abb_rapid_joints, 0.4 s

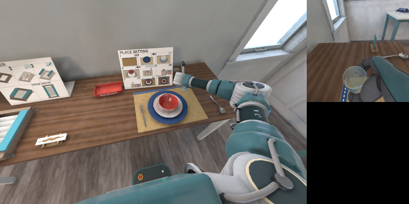R joints 68 49 -92 80 -152 83 -15, 644 -402 101, 60 -15 -78, -26 -97 -1, 49, tips 15 12 124, 24 76 125, 6 77 125, -11 43 56, -22 42 51. Torso joints 755. Base. Camera 125 -20 665, 56 -12 -82, -21 -98 0
MoveAbsJ [68.3,49.3,-92.5,79.8,-151.9,82.8,-15.3], vmax, fine, tool0;
g_MoveTo 49.1;
Set_thumb [14.8,12.1,124.3];
Set_index [23.6,75.7,125.3];
Set_middle [5.9,76.6,125.1];
Set_ring [-10.5,42.6,56.0];
Set_little [-22.0,42.0,50.8];
Set_torso [754.7];
Set_base [0.0,0.0,0.0];

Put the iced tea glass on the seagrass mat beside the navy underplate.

MoveAbsJ [67.7,48.9,-92.6,79.0,-152.2,82.3,-14.8], vmax, fine, tool0;
g_MoveTo 34.4;
Set_thumb [17.2,30.3,121.5];
Set_index [22.7,66.6,124.4];
Set_middle [5.9,68.5,123.2];
Set_ring [-10.8,42.9,56.0];
Set_little [-21.6,42.0,50.7];
Set_base [0.1,0.2,0.0];
